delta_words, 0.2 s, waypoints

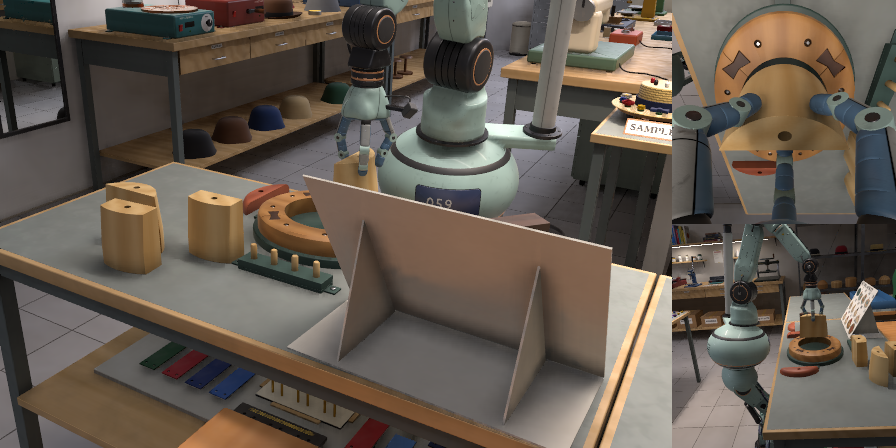R 62 419 1281, 0 100 1, -88 0 -48, 50, tips 0 -32 146, 28 19 147, -27 17 150. Base. Camera 591, 1 39 92, 100 -2 0

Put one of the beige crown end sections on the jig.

R right 1 down 5 away 2 ccw 1 close 15t500509497i488496497m515491495 B500500500
